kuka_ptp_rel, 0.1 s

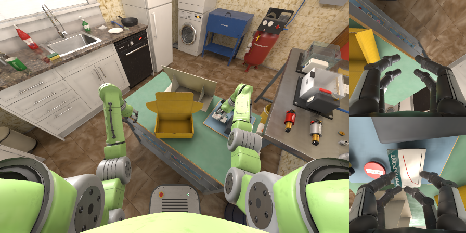R joints 19 18 51 27 156 114 -21, 616 -322 875, 13 21 -97, -82 57 1, 51, tips 18 -33 146, 18 34 147, -18 -2 143, -18 -22 145. L joints 11 -19 78 61 58 -143 -44, 510 271 968, 17 0 -99, 1 100 1, 30, tips 18 23 146, 18 -23 147, -18 -23 146, -18 23 147. Torso joints 721. Base. Head 0 54. Camera 107 -1 1557, 58 0 -81, 0 -100 0

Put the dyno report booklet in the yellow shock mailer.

R: PTP_REL {A1 -0.05, A2 -1.48, A3 3.63, A4 0.44, A5 -2.08, A6 3.80, A7 -1.48}
R: GRIP(35.4)
L: GRIP(29.6)
